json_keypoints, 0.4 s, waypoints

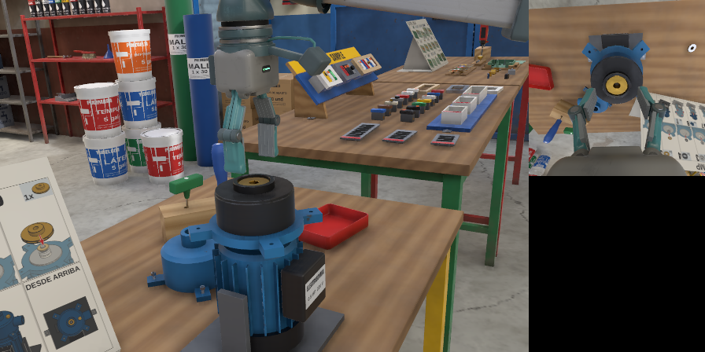R 820 167 278, 0 0 -100, 0 100 0, 66. Base. Camera 490 680 451, 50 -81 -31, -86 -51 -5
{"arm": {"points": [819.7, 166.8, 398.2, 819.8, 124.0, 278.0, 820.1, 210.5, 278.4]}, "base": [0.0, 0.0, 0.000]}

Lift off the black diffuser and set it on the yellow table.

{"arm": {"points": [819.8, 166.8, 373.2, 819.8, 124.0, 253.0, 820.1, 210.5, 253.4]}, "base": [0.0, 0.1, 0.000]}
